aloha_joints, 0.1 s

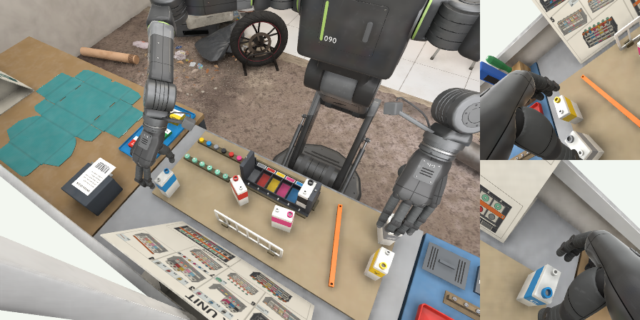R joints 94 51 -106 88 64 -49 51, 590 -297 123, 0 0 -100, 100 -2 0, 78, tips 15 0 124, 24 94 126, 7 93 126, -10 40 66, -22 39 60. L joints 95 71 -92 131 59 -73 65, 417 259 200, 0 0 -100, -100 0 0, 96, tips 15 12 123, 21 -106 124, 4 -106 125, -13 -107 122, -28 -104 102. Torso joints 324. Base. Camera 787 156 772, -44 -35 -83, -53 84 -8
[1.662, 1.237, -1.610, 2.282, 1.027, -1.265, 1.132, 1.00, 0.015, 0.012, 0.123, 0.021, -0.106, 0.124, 0.004, -0.106, 0.125, -0.013, -0.107, 0.122, -0.028, -0.104, 0.102, 1.645, 0.896, -1.855, 1.536, 1.111, -0.858, 0.890, 0.81, 0.015, 0.000, 0.124, 0.024, 0.094, 0.126, 0.007, 0.093, 0.126, -0.010, 0.040, 0.066, -0.022, 0.039, 0.060, 0.324, 0.000, 0.000, 0.000]

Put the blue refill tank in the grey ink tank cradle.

[1.662, 1.237, -1.610, 2.282, 1.027, -1.265, 1.133, 1.00, 0.015, 0.012, 0.123, 0.021, -0.106, 0.124, 0.004, -0.106, 0.125, -0.013, -0.107, 0.122, -0.028, -0.104, 0.102, 1.623, 0.893, -1.857, 1.528, 1.093, -0.841, 0.900, 0.69, 0.015, 0.009, 0.124, 0.024, 0.087, 0.126, 0.007, 0.085, 0.126, -0.010, 0.041, 0.065, -0.021, 0.039, 0.060, 0.324, 0.000, 0.000, 0.000]
